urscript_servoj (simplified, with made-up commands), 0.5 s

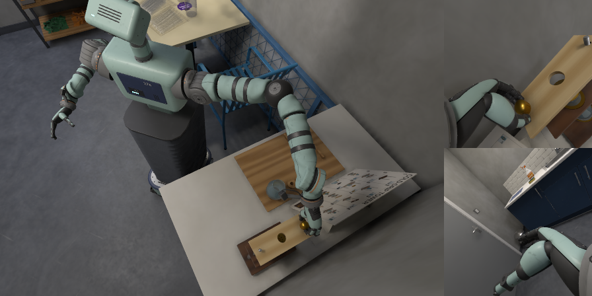R joints -46 36 17 139 67 -17 82, 296 -335 197, 67 73 -10, 69 -67 -27, 81, tips 13 -10 103, 18 89 104, 3 90 105. L joints -1 115 -18 69 122 -52 36, 386 724 302, -2 -1 -100, -73 -68 2, 26, tips 13 -21 104, 21 -60 105, 6 -59 105. Torso joints 291. Base. Camera 628 492 1115, -46 -13 -88, -31 95 3
right: servoj([-0.8068, 0.6340, 0.2922, 2.4304, 1.1764, -0.2929, 1.4268])
right: rq_move(0)
right: set_thumb([0.013, -0.010, 0.103])
right: set_index([0.018, 0.089, 0.104])
right: set_middle([0.003, 0.090, 0.105])
left: servoj([-0.0210, 2.0011, -0.3155, 1.2098, 2.1326, -0.9042, 0.6338])
left: rq_move(174)
left: set_thumb([0.013, -0.021, 0.104])
left: set_index([0.021, -0.060, 0.105])
left: set_middle([0.006, -0.059, 0.105])
set_torso([0.291])
set_base([0.000, 0.000, 0.0000])

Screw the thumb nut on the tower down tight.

right: servoj([-0.8051, 0.6349, 0.2925, 2.4293, 1.1771, -0.2940, 1.4279])
left: servoj([0.7192, 1.5573, -0.4292, 1.0922, 1.5980, -2.1051, 2.1646])
left: rq_move(194)
left: set_thumb([0.013, -0.022, 0.104])
left: set_index([0.020, -0.054, 0.105])
left: set_middle([0.005, -0.054, 0.105])
